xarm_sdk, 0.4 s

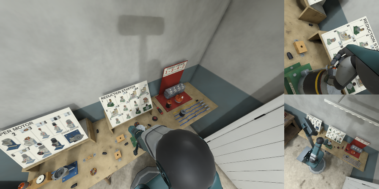R 47 483 220, 24 15 -96, -35 94 5, 6, tips 17 32 106, 18 63 108, 6 43 74. Base. Head 62 50. Camera -24 241 961, 30 57 -77, 88 -47 0
arm.set_servo_cartesian([46.8, 483.1, 219.9, 176.7, 16.0, -160.5])
arm.set_gripper_position(54)
arm.move_thumb(17.1, 32.0, 105.9)
arm.move_index(18.2, 63.0, 108.2)
arm.move_middle(6.1, 43.1, 73.9)
base.move(0.0, 0.0, 0.0)
head.move(61.9, 49.9)

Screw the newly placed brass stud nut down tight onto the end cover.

arm.set_servo_cartesian([47.3, 484.3, 217.4, 174.7, 18.4, -158.9])
arm.set_gripper_position(57)
arm.move_thumb(17.0, 31.7, 106.0)
arm.move_index(18.2, 63.0, 108.1)
arm.move_middle(6.1, 43.2, 74.1)
base.move(-0.1, 0.0, 0.0)
